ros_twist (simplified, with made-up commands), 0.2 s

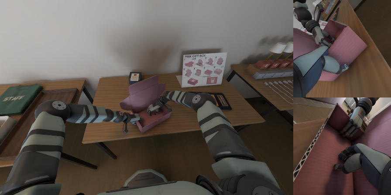R 548 -106 816, -7 1 -100, -3 100 2, 24, tips 12 21 105, 18 58 105, 3 58 105, -11 58 102. L 485 21 817, 3 -6 -100, -41 91 -6, 5, tips 12 -30 104, 18 -47 104, 4 -48 104, -11 -48 101. Base. Camera 128 -8 1519, 65 -7 -76, -11 -99 0

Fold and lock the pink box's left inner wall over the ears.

right_twist: {linear: {x: 0.008, y: -0.005, z: 0.124}, angular: {x: 0.04, y: -0.07, z: 0.39}}
right_gripper: {position: 0.026}
right_thumb: {thumb_x: 0.000, thumb_y: 0.000, thumb_z: 0.000}
right_index: {index_x: 0.000, index_y: 0.000, index_z: 0.000}
right_middle: {middle_x: 0.000, middle_y: 0.000, middle_z: 0.000}
right_ring: {ring_x: 0.000, ring_y: 0.000, ring_z: 0.000}
left_twist: {linear: {x: 0.004, y: -0.001, z: 0.038}, angular: {x: 0.00, y: 0.00, z: 0.00}}
left_gripper: {position: 0.000}
left_thumb: {thumb_x: 0.005, thumb_y: -0.020, thumb_z: -0.015}
left_index: {index_x: 0.001, index_y: 0.015, index_z: -0.006}
left_middle: {middle_x: 0.000, middle_y: 0.007, middle_z: -0.006}
left_ring: {ring_x: 0.000, ring_y: 0.000, ring_z: 0.000}
cmd_vel: {linear: {x: 0.000, y: 0.000}, angular: {z: 0.00}}
